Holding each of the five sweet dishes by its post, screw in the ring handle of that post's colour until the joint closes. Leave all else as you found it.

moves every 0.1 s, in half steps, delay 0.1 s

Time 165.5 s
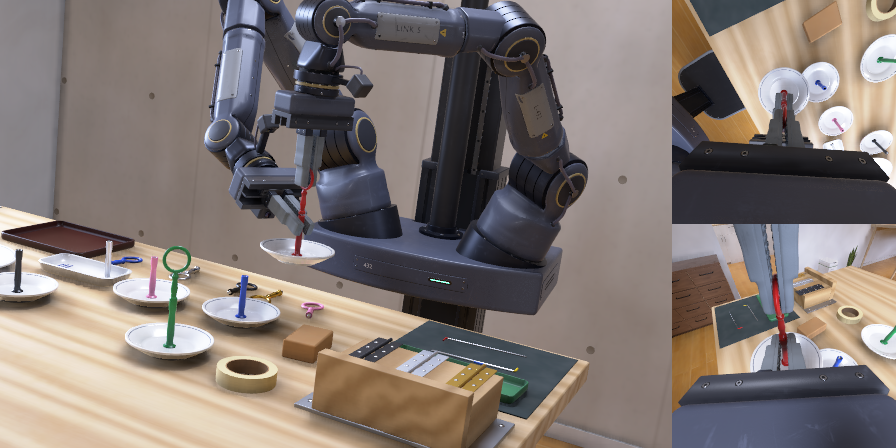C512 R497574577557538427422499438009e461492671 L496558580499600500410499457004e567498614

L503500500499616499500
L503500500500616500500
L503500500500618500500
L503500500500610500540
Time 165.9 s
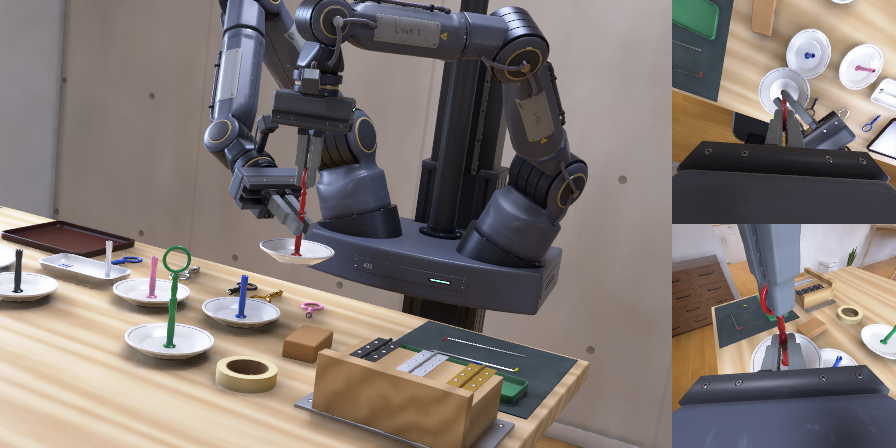C512 R497574577557538427422499438009e461492671 L496558580500600500407500538004e568500610

L501500501500574500540
L503500503500534500540
L503500503500508500540
L503498500499500501527
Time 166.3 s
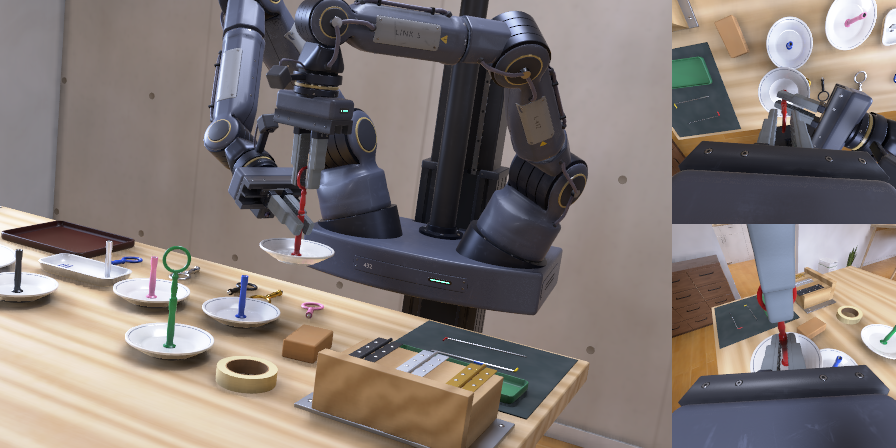C512 R497573577557538427422499438009e461492671 L496558580500600500425500567025e568501609

hold
L501498501500500500500
L503498503
hold
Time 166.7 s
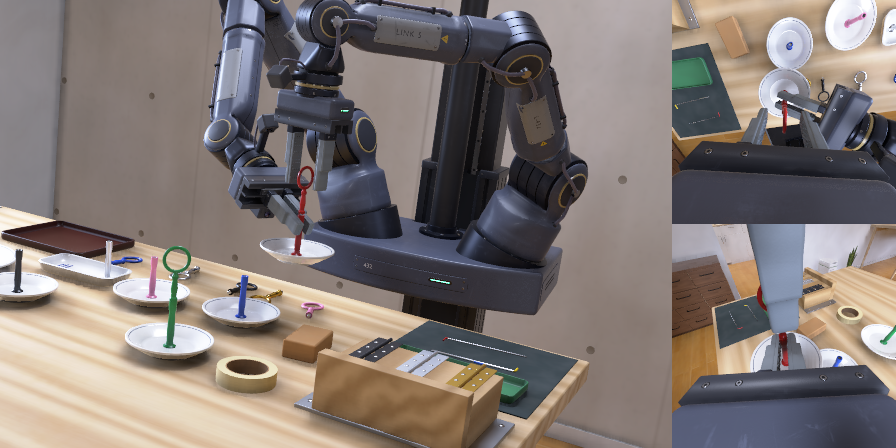C512 R497573577557538427422499438009e461492671 L496558579500600500425500566045e569501609

hold
hold
L501498501500454500500
L501498501500406500500
L501498501500382500500
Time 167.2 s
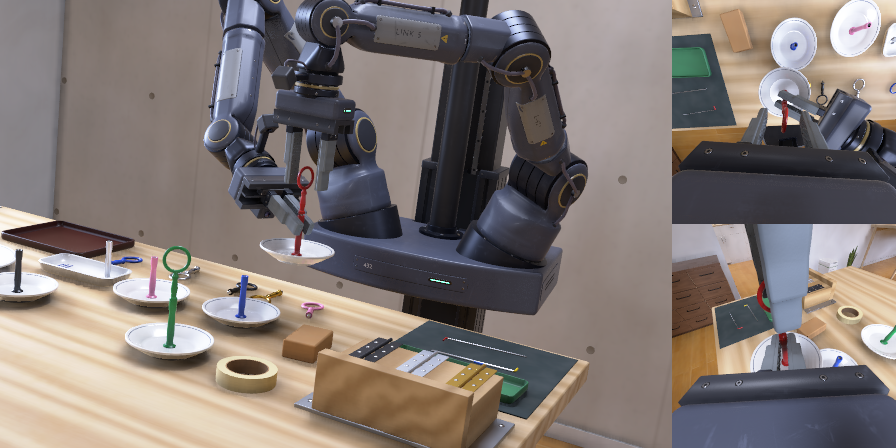C512 R497574577557538427422499438009e461492671 L496558579500600500413500550045e568501609

L503498500499382501500
L501498501499384501500
L503498503500382500500
L503498503500384500500
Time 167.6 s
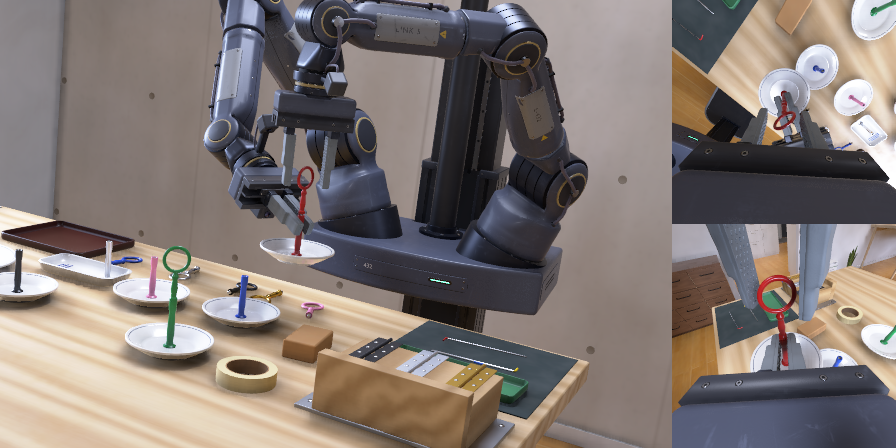C512 R497573577557538427422499438009e461492671 L496558580500600500408500460045e567498614

L503498500500380500500
L503498500501382501500
L503498500501384501500
L503498503500382500500
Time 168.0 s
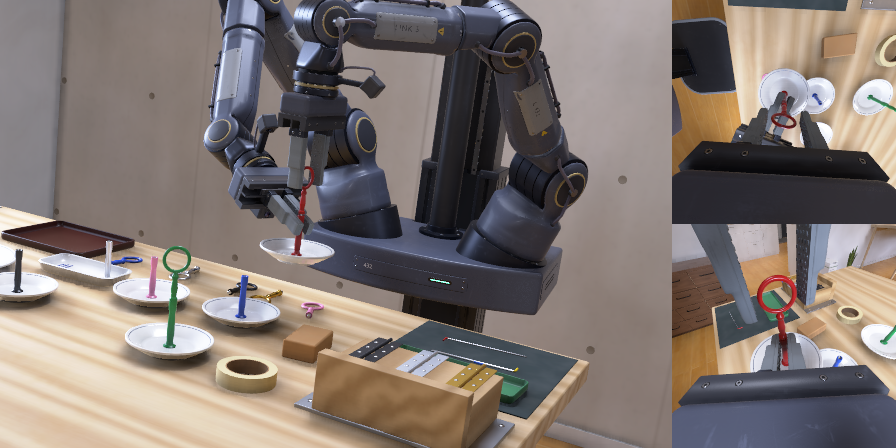C512 R497574577557538427422499438009e461492671 L496558579500600500459500409045e565497616

L503498503500380500500
L501498501500382500500
L503498500500382500500
L503500500500382500500
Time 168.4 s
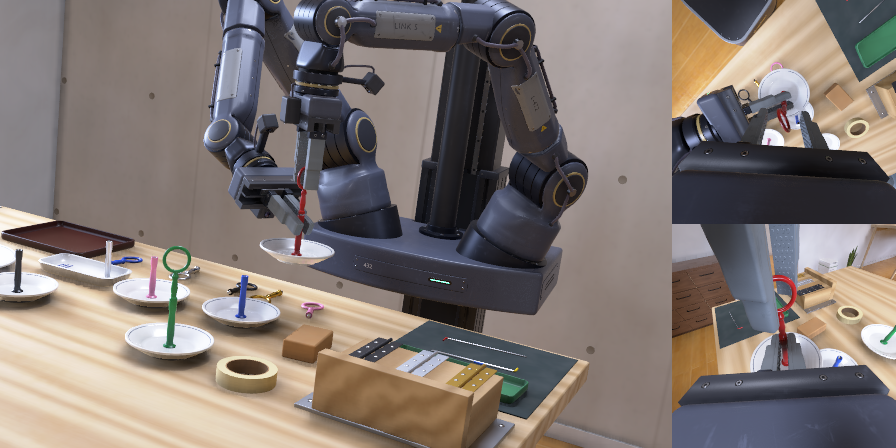C512 R497574577557538427422499438009e461492671 L496558579500600500549500413045e563495621

L504500502499380501500
L503498503500382500500
L503496503501384501500
L501498501501382501500
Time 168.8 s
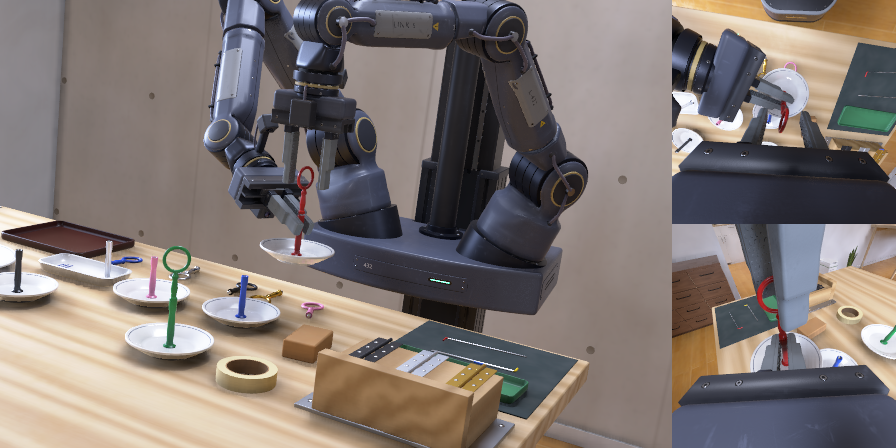C512 R497573577557538427422499438009e461492671 L496558580500600500598500480045e560494624

L503500500500384500500
L503500500500382500500
L501498501499382501500
L503498503499382501500
